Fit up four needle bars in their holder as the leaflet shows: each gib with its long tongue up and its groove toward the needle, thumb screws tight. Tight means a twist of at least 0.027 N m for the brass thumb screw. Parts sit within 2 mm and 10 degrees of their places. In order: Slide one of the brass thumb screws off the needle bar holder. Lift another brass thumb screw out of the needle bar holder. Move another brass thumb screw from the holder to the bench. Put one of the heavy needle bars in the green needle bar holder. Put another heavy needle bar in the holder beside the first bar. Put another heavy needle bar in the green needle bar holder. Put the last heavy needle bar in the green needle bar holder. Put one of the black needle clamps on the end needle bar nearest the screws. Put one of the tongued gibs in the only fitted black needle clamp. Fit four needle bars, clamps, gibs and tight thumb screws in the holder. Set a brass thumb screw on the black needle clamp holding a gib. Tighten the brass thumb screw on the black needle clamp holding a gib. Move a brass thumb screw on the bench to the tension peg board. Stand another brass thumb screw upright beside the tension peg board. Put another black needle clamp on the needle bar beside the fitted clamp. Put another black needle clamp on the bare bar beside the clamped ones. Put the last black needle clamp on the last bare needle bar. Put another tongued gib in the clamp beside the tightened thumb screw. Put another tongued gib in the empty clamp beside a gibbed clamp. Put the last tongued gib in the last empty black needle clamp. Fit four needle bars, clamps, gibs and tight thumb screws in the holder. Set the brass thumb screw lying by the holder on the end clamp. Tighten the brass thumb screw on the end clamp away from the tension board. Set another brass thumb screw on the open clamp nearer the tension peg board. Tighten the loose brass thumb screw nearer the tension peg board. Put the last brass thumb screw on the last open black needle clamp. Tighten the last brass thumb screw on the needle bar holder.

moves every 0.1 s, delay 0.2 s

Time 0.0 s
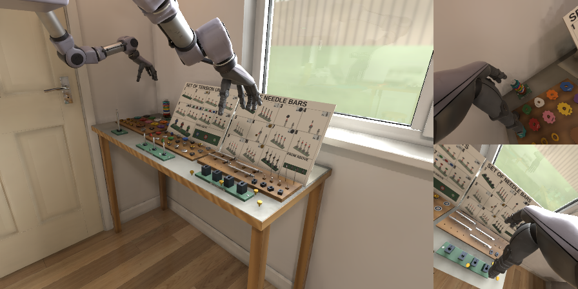C521 R518541440500600500571500570096t515488623i526605624m505606625r484606622l460602603e465462355 L401542634500600500429500430096t515512623i526395624m505394625r484394622l460398603e341507550

hold
Rm500498500
Rm500481499r501490501l500498501
Rm500456485r504458494l505476507
Rm500445462r505437467l511447495
Ri500499500m500459456r503449447l512440467
Rm500483469r501478457l507462454
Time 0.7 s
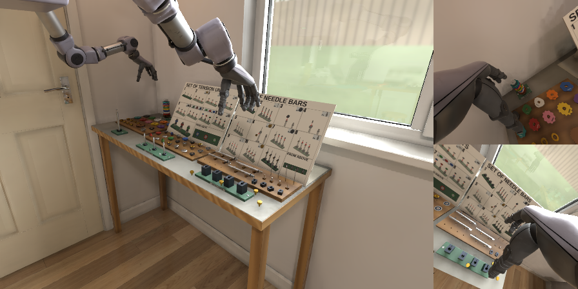C521 R518541440500600500571500570085t515488623i526605624m505572617r487576620l464587609e465462355 L401542634500600500429500430096t515512623i526395624m505394625r484394622l460398603e341507550

Rr500496480l501490466
Ri500501500m500499494r500499494l499502485
Ri500499501m500500496r500501495l500501494
R496503500500499500500t500503501i499492501r500501496 L500502498501500500500
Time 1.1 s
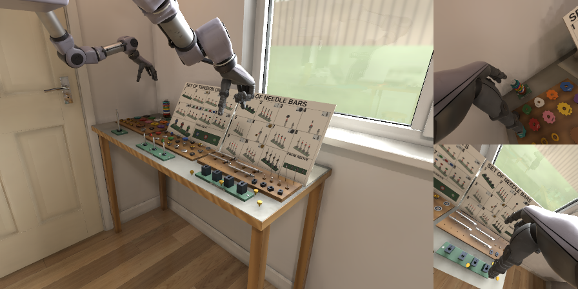C521 R518541440500600500571500570071t515488623i526604625m505544578r489539571l473537564e465462355 L401542634500600500429500430096t515512623i526395624m505394625r484394622l460398603e341507550

R489508499499497500500t500507501i499488501 L499506496503501499500
R479515498498494500500t500510501i499488500l500500499 L498510492506501497500
R471520500498491500500t500511501i499490500 L498513488508501496500
R462524505499488501500t500510500i499490500 L497515484509502495500
